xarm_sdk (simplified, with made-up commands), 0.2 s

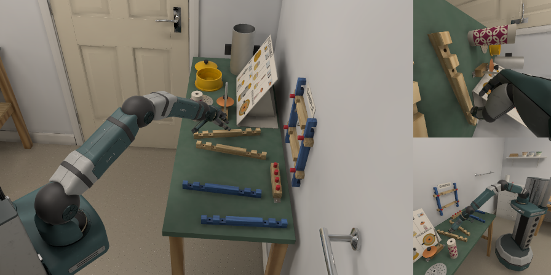R 850 113 70, 52 -42 -74, 62 78 -1, 17, tips 15 24 124, 15 69 125, 6 44 73. Base. Camera -111 -741 1095, 53 54 -65, 73 -69 2
arm.set_servo_cartesian([850.4, 113.1, 69.5, -179.5, 42.2, 141.8])
arm.set_gripper_position(152)
arm.move_thumb(15.0, 24.4, 123.8)
arm.move_index(15.4, 69.1, 125.2)
arm.move_middle(6.1, 44.1, 73.3)
base.move(0.0, 0.0, 0.0)

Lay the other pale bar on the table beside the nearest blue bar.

arm.set_servo_cartesian([855.7, 120.7, 55.6, -180.1, 43.8, 142.6])
arm.set_gripper_position(150)
arm.move_thumb(14.7, 24.5, 123.9)
arm.move_index(15.4, 68.4, 125.1)
arm.move_middle(6.1, 43.1, 74.1)
base.move(0.2, 0.0, 0.0)
